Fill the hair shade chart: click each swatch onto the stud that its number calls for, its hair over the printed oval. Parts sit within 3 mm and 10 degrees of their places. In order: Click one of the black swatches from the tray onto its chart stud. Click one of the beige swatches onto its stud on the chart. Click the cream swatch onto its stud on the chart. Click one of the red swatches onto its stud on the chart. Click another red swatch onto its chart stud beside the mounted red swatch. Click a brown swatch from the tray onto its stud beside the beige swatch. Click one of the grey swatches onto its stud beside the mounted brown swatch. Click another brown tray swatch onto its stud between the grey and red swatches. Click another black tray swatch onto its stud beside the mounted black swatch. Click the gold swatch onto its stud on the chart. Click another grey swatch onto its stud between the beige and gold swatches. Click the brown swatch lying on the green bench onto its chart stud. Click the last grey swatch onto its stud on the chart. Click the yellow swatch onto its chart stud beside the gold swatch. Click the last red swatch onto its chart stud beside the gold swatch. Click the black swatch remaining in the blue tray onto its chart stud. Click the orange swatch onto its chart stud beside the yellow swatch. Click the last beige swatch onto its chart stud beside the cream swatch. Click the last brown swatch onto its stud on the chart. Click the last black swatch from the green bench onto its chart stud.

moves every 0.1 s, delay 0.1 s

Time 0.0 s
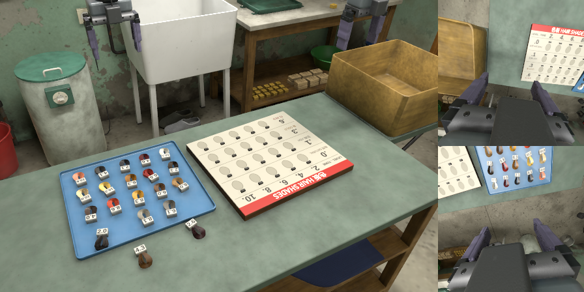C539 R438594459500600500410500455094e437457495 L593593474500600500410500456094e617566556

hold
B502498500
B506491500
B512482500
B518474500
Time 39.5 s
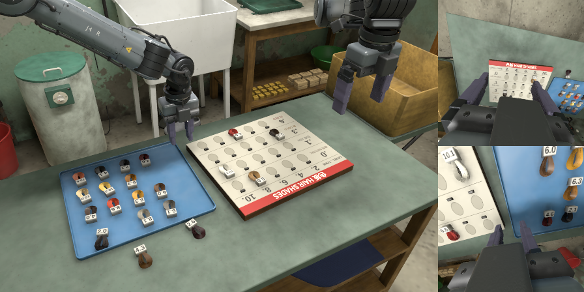C539 R474650442500600500409500460038e408540413 L574598408500600500410500456094e579575493

R456509484500503500500
R466511487
R476514491500502500500
R488514495
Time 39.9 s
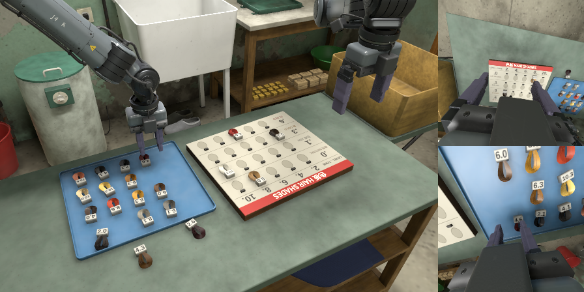C539 R455654435500600500407500463038e401530413 L574598408500600500410500456094e579575493

R497511499
hold
hold
hold
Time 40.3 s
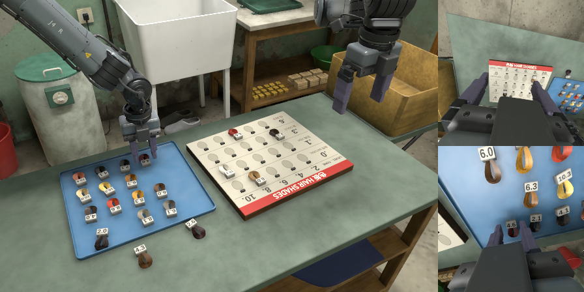C539 R452658434500600500406500465038e401531414 L574598408500600500410500456094e579575492

R500506501
R500513501500499500500
R501514502
R500511501
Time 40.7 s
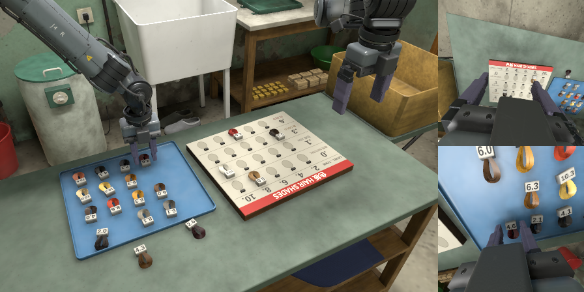C539 R452661435500600500407500464038e402533414 L574598408500600500410500456094e579575492

R500506500
R500502500
hold
R500500500500500500462
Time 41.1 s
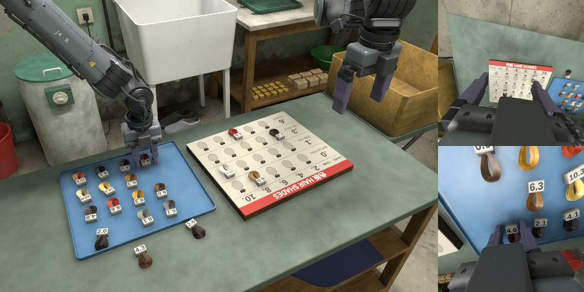C539 R452664435500600500407500464038e403535415 L574598408500600500410500456094e579575493

hold
hold
hold
hold
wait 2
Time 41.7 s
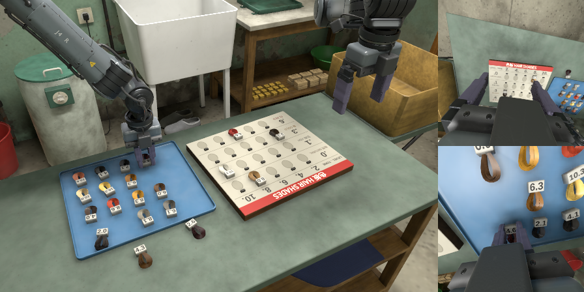C539 R452664435500600500407500464024e403535415 L574598408500600500410500456094e579575493

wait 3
R500491500
R501482501e496488494
R510477505500499500500
R524476509500498500500
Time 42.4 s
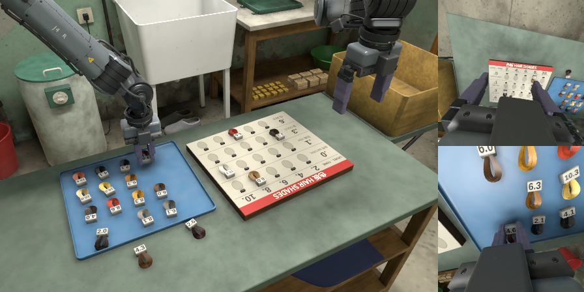C539 R452660435500600500407500464023e402533414 L574598408500600500410500456094e579575493

R537480515500497500500
R546485518500497500500
R550489519500498500500
R550492520500498500500
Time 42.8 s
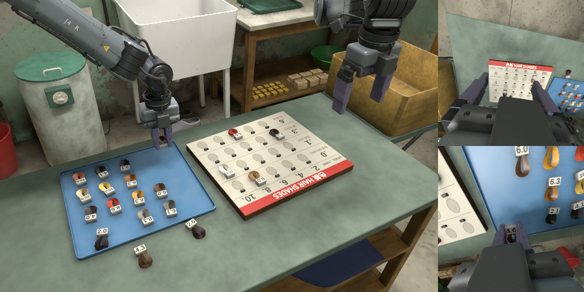C539 R467651441500600500408500460023e405536414 L574598408500600500410500456094e579575493

R549495520500497500500e529535506
R550496520500497500500e533537510
R551498520501497500500e535537518
R550499521501497500500
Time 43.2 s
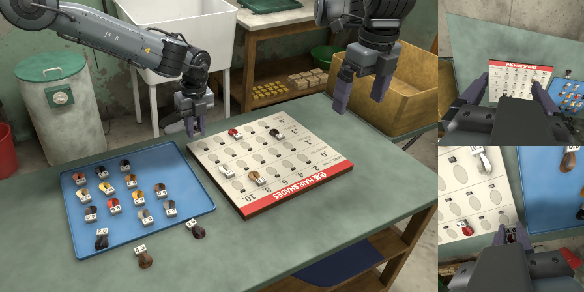C539 R489649450500600500410500457023e417551417 L574598408500600500410500456094e579575493

R549500521500497500500
R549502520500497500500
R548503519500497500500
R545505518500497500500
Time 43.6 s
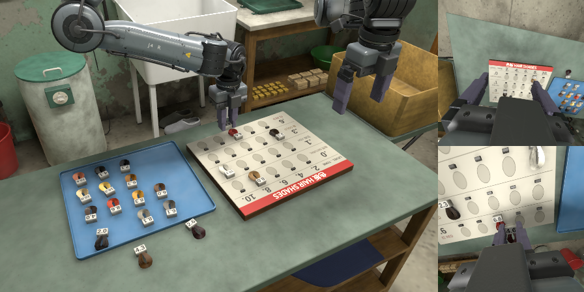C539 R511649459500600500412500452023e433566429 L574598408500600500410500456094e579575493

R536508514
R526510510500499500500e531509501
R514511505500499500500e521504495
R505510501
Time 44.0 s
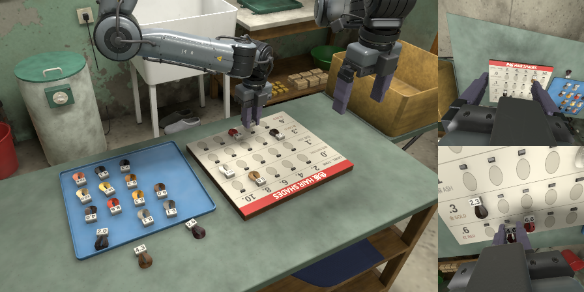C539 R527652466500600500413500450023e449573435 L574599408500600500410500456094e579575493

R499506501
hold
hold
hold
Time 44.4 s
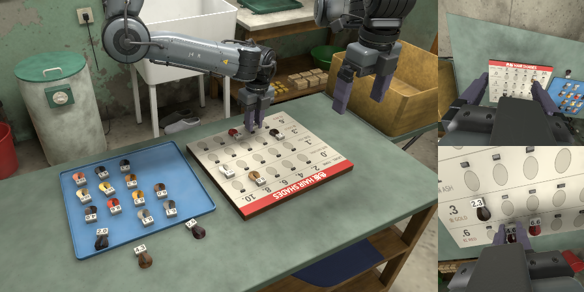C539 R528655466500600500414500449023e452573433 L574598408500600500410500456094e579575493

R500504500
R499508500
R500508500
R500507500
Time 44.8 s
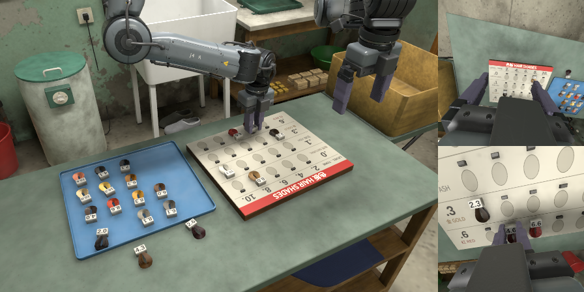C539 R528657466500600500414500449023e452573432 L574598408500600500410500456094e579575493

R498508500
R496511500
R495512499
R492514498
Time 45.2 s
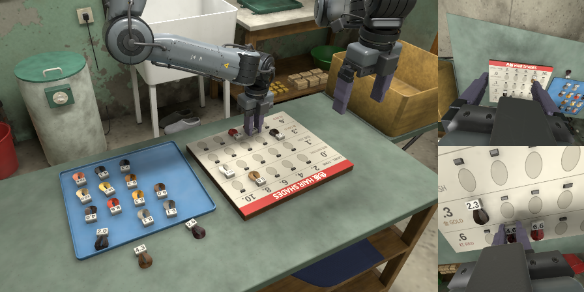C539 R528659466501600500414500449023e453572431 L575598408500600500410500456094e579575493

R492516498
hold
R494511499
R497506499
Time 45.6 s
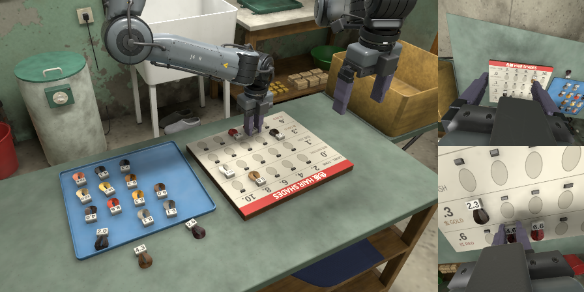C539 R528659466501600500414501449023e453572430 L575599408500600500410500456094e579575493

R499502500
R500499500
hold
hold
R500499500500500501515
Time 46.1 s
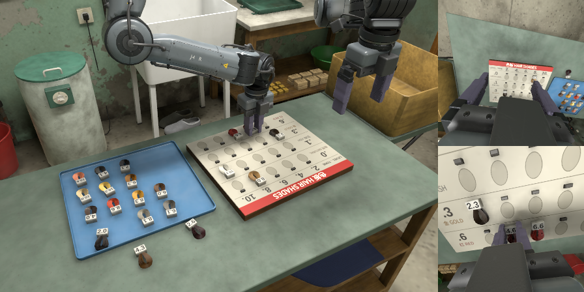C539 R528659466501600500414501449023e453573431 L574598408500600500410500456094e579575492

hold
hold
hold
hold
R500500500
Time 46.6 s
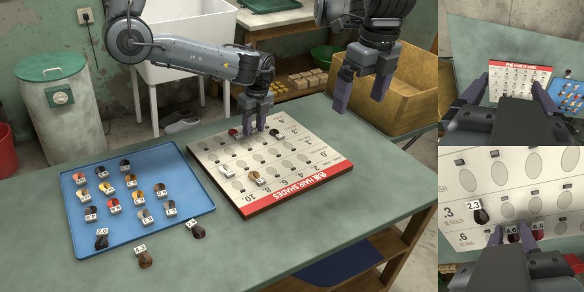C539 R528659466501600500414501449038e453573431 L574598408500600500410500456094e579575493

R500499500
R500492500
R498484499
R489483490499501500500
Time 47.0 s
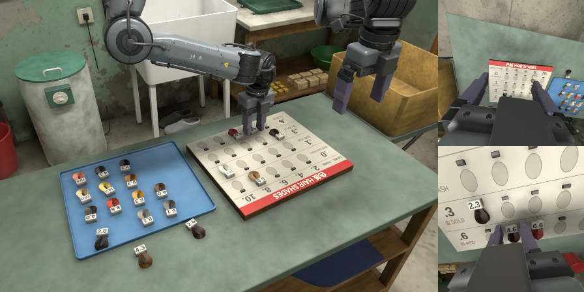C539 R529657466500600500414500449038e452573433 L574598408500600500410500456094e579575493

R479486480499502500500
R471491471500502500500e469490493
R467495467500502500500e467487490
R466496465500503500500e467485488
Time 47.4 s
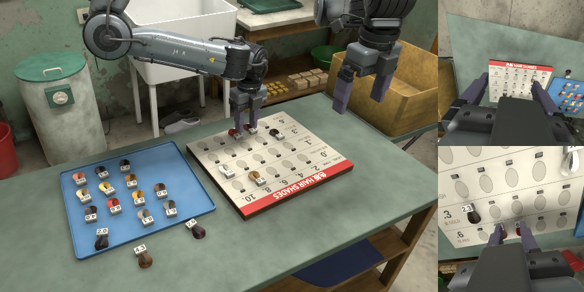C539 R522651460500600500413500451038e441570432 L574598408500600500410500456094e579575493

R465497466500503500500e468482488
R465499466500503500500e470480487
R465500465500503500500e472479485
R466500465500503500500e474478485
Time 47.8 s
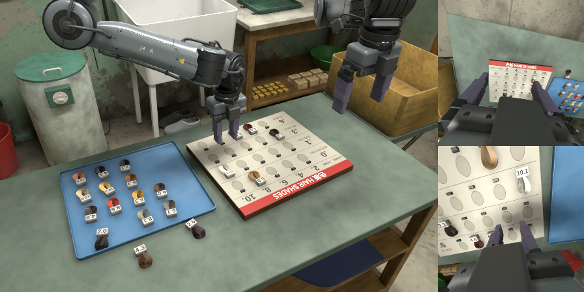C539 R505650443500600500411500455038e427562426 L574598408500600500410500456094e579575493

R466501465500503500500e475476486
R465502466500502500500e477475486
R465502465500502500500
R466503465500503500500
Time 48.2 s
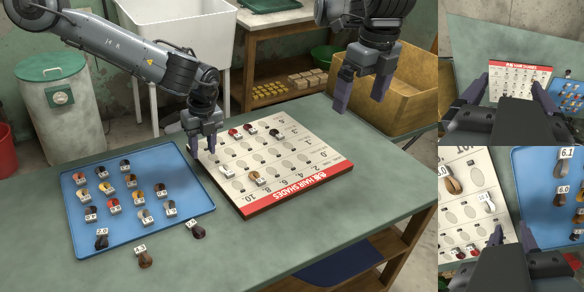C539 R490650428500600500409500459038e416552420 L574598408500600500410500456094e579575493

R466505466500503500500
R467506468500503500500
R469507470
R475510476500502500500
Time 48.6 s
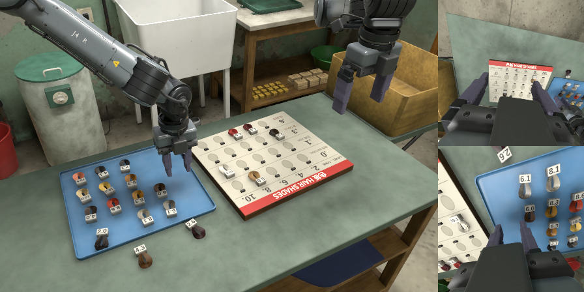C539 R475652412500600500407500463038e408542416 L574598408500600500410500456094e579575493

R482513482
R491513491
R498510498
R501506501
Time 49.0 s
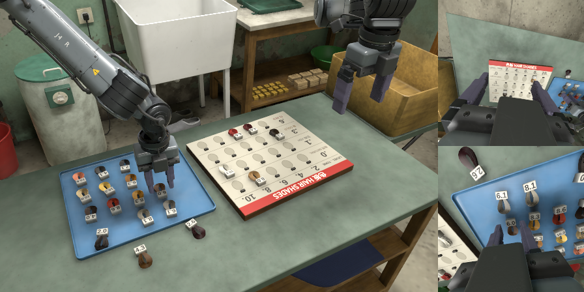C539 R467657404500600500407501464038e406540415 L574598408500600500410500456094e579575492

hold
hold
hold
R500506500
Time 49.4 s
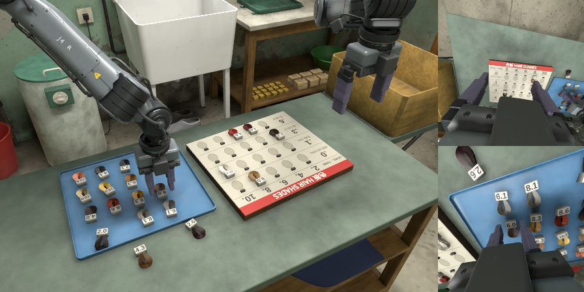C539 R467658404500600500407501464038e407541415 L574598408500600500410500456094e579575492

R499512500500501500500
R500513500
R500511500
R500507500
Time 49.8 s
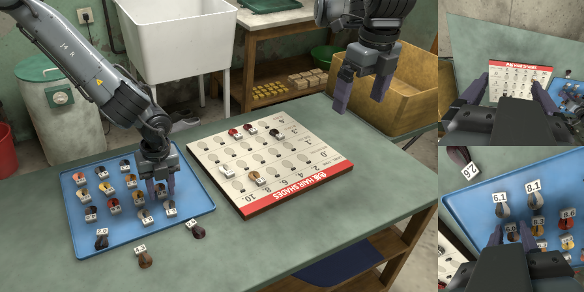C539 R467663404500600500406500465038e408543416 L574598408500600500410500456094e579575492

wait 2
R500499500500500500462
hold
R500500500
hold
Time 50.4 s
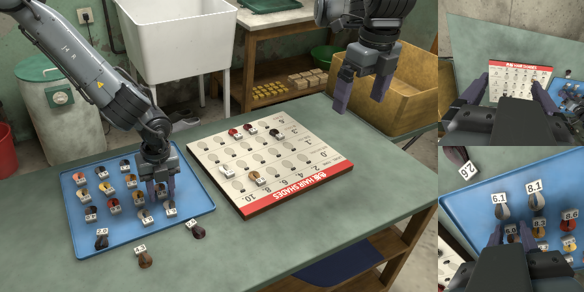C539 R467664404500600500406500465038e409544417 L574598408500600500410500456094e579575492

hold
hold
hold
hold
R500491500
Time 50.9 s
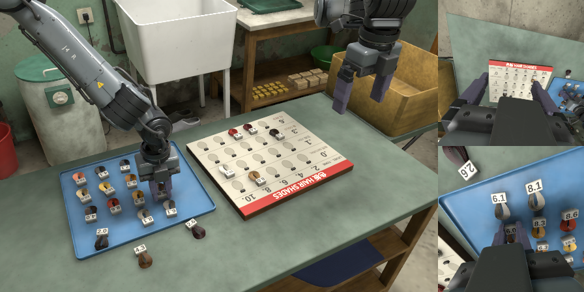C539 R467664404500600500406500465023e409544417 L574598408500600500410500456094e579575492

R502482500e495490494
R510477501500499501500
R522476503500498500500
R535480507500497500500
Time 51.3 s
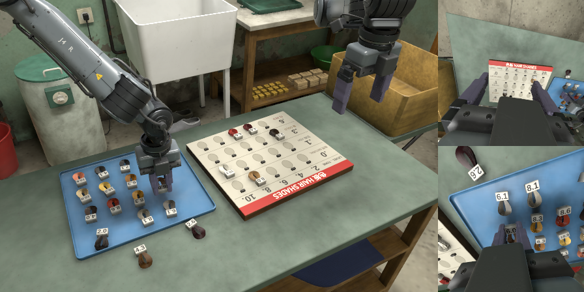C539 R468658405500600500406500465023e408541415 L574598408500600500410500456094e579575493

R543485508500497500500
R548489509500497500500
R548492508500497500500
R549495509500497500500
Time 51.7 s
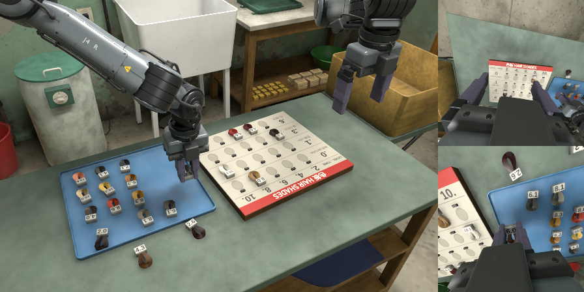C539 R486650408500600500408500460023e416548414 L574598408500600500410500456094e579575492

R549497509500497501500e542526497
R549498509500497501500
R549499508500497500500
R548500509500497500500
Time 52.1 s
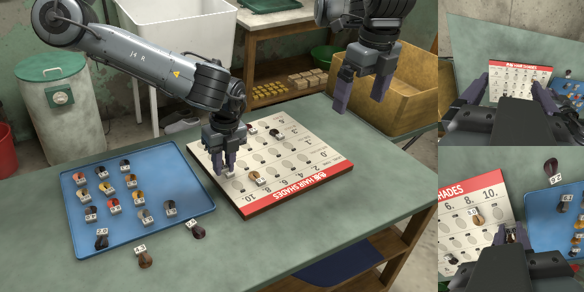C539 R505649411500600500410500457023e434560413 L574598408500600500410500456094e579575493

R548501509500497500500
R547503509500497500500
R543505508500497500500
R535508507500497500500e533503499
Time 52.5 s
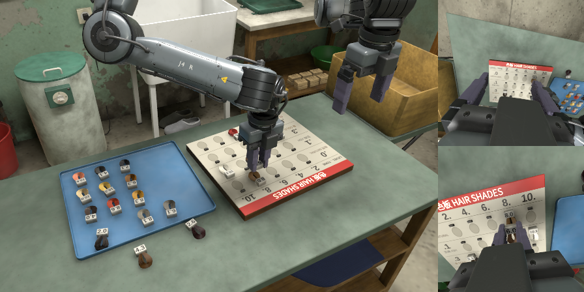C539 R529649416500600500412500452023e454567415 L574598408500600500410500456094e579575493

R526510505e524500497
R513511502
R503511501
hold
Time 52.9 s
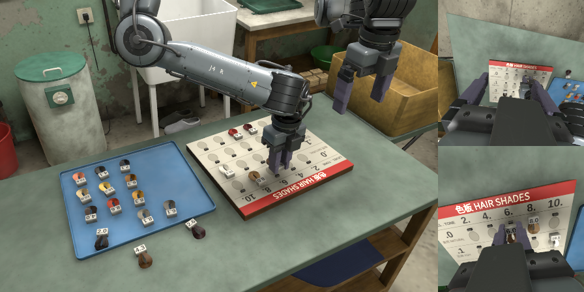C539 R541653418500600500414500450023e466568415 L574598408500600500410500456094e579575493

R500502500
hold
R500500500
hold
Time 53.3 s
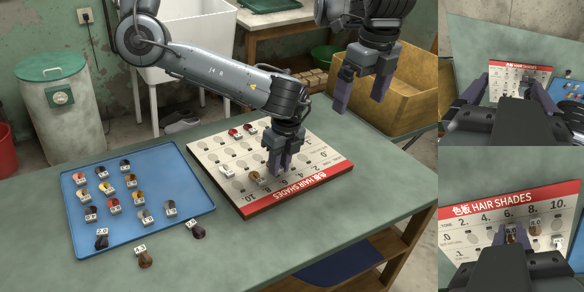C539 R541655418500600500414500450023e465568415 L574598408500600500410500456094e579575493

R500503500500499500500
R500507500
R500507500
R499507500
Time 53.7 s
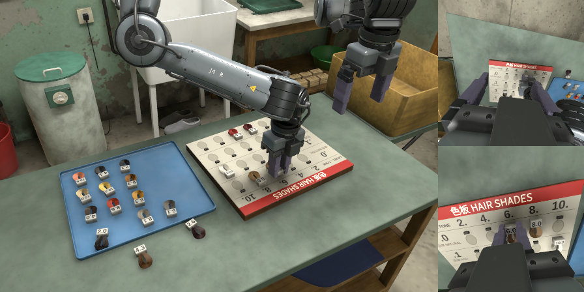C539 R541657418500600500414500449023e466568414 L574598408500600500410500456094e579575493

R498508501
R496510501
R494511501
R492515502
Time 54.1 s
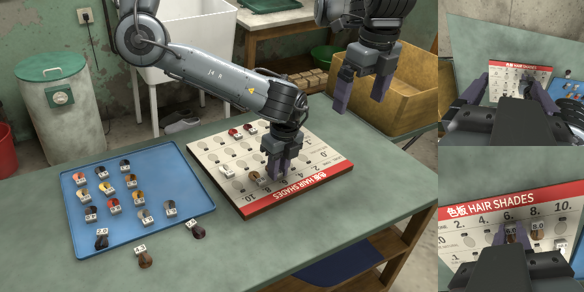C539 R541659419500600500414500449023e465567414 L574598408500600500410500456094e579575493

R491516502
hold
R494511502
R497506501
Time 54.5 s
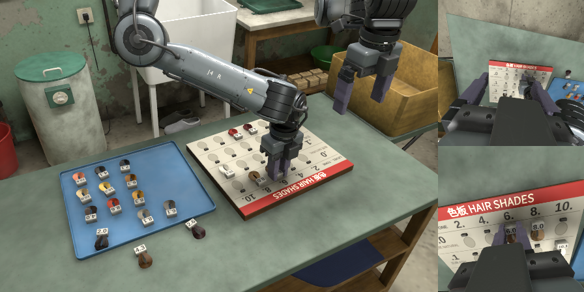C539 R541659418501600500414501449023e465567414 L575599407500600500410500456094e579575493

R499502500
R500499499
R501499499
hold
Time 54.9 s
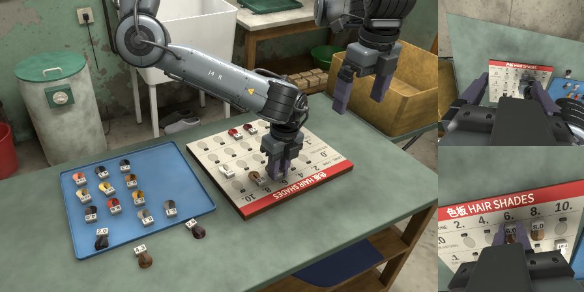C539 R541659418500600500414500449023e465568415 L574599408500600500410500456094e579575493

hold
R501499499500500500515
hold
hold
hold
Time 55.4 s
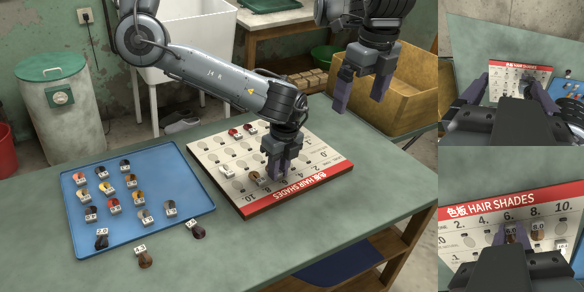C539 R541659418501600500414501449023e465568415 L574598408500600500410500456094e579575493

hold
R500499500
R499499501
R499492501
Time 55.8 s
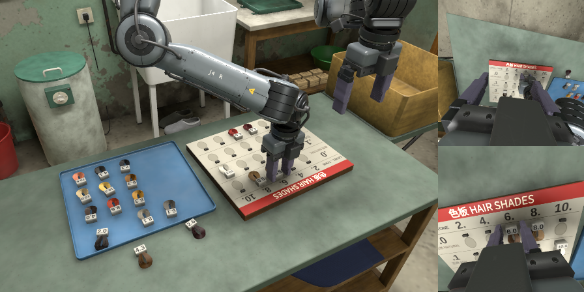C539 R541659418500600500414500449038e466568415 L574598408500600500410500456094e579575493

R497484499500501500500
R485482494500502500500
R471486488500503501500e474496495
R458491482500504501500
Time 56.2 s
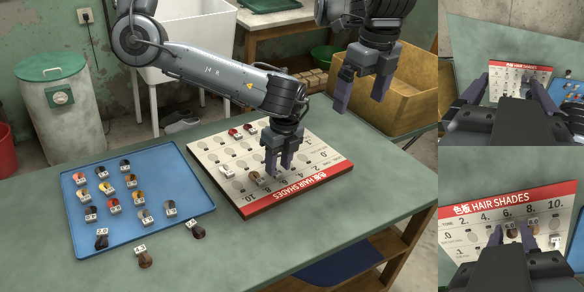C539 R540654418501600500414501450038e462568415 L575598408500600500410500456094e579575493

R453494479500505500500
R449497479500505500500
R449498479500505500500
R450500479500505500500
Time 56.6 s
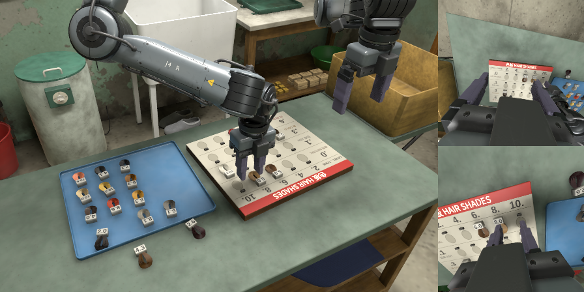C539 R521650410500600500410500456038e444563412 L574598408500600500410500456094e579575493

R451501478500505500500e460478494
R451503478500505500500e462476495
R451504478500505500500e465476498
R452506480500504500500
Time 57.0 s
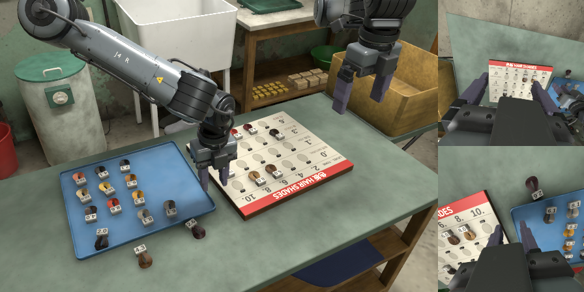C539 R496650399500600500407500464038e426554410 L574598408500600500410500456094e579575493

R456508481500504500500
R465511486500504500500
R475514489500503500500
R487514495
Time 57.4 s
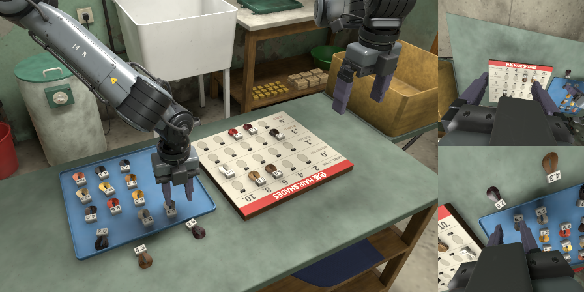C539 R477654391500600500405500470038e415545411 L574598408500600500410500456094e579575492

R496510498
R500506500
hold
hold
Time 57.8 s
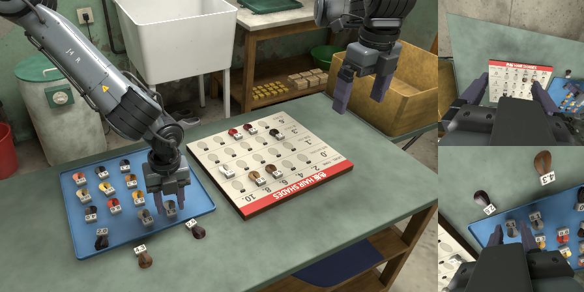C539 R474658389500600500404500471038e415546412 L574598408500600500410500456094e579575492

hold
R501506501
R501512501
R501513502500501500500
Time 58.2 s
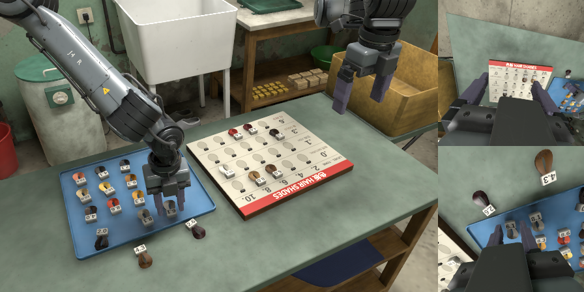C539 R474660389500600500404500471038e415546412 L574598408500600500410500456094e579575492

R501511501
R500507500
hold
hold
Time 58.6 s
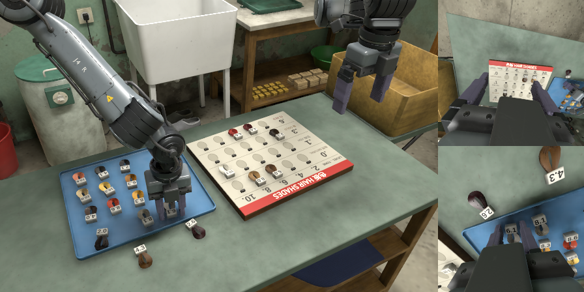C539 R474664390500600500404500472038e417549413 L574598408500600500410500456094e579575492

R500500500500500500462
hold
hold
hold
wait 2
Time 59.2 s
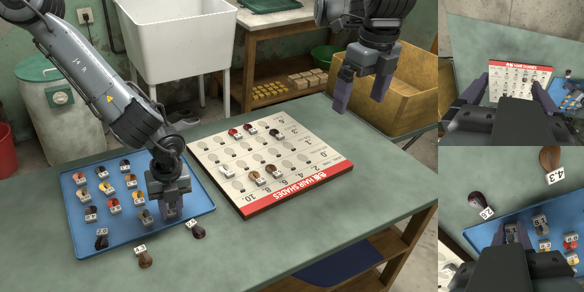C539 R474664390500600500404500472026e417549413 L574598408500600500410500456094e579575492

hold
hold
R500491500
R502482501
R510476507500498500500
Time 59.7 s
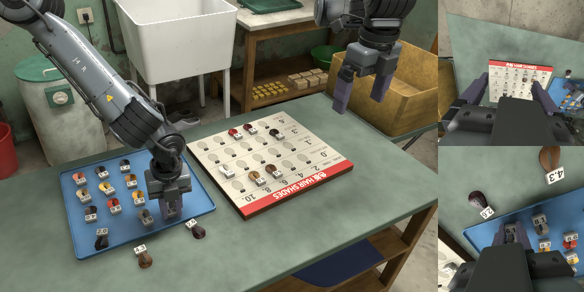C539 R474664390500600500404500472023e417548413 L574598408500600500410500456094e579575492

R520474515500496500500
R532478523500496500500
R541485528500495500500e518514499
R545490532500495500500e525520500
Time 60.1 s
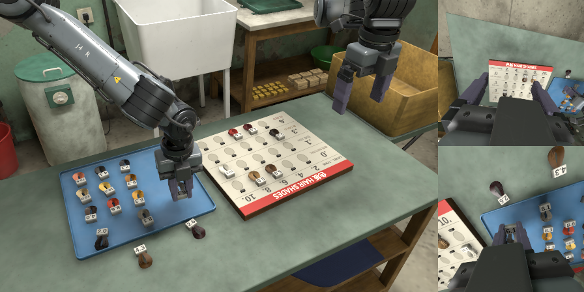C539 R480653394500600500405500468023e416548412 L574598408500600500410500456094e579575492

R545492532500495500500e529523503
R544495532500495500500e533524506
R545497532500495500500e537524508
R545500532500495500500e540523509
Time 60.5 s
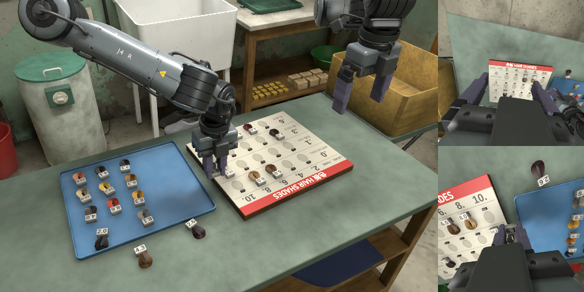C539 R502649410500600500408500460023e428557414 L574598408500600500410500456094e579575492

R545501532501495500500
R543503531500495500500
R540505529500496500500
R532508523500497500500
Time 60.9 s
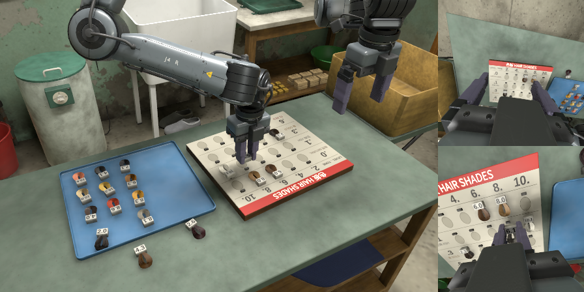C539 R522649424500600500412500453023e446567418 L574598408500600500410500456094e579575493

R523511517500497500500
R512512509
R504511503
hold
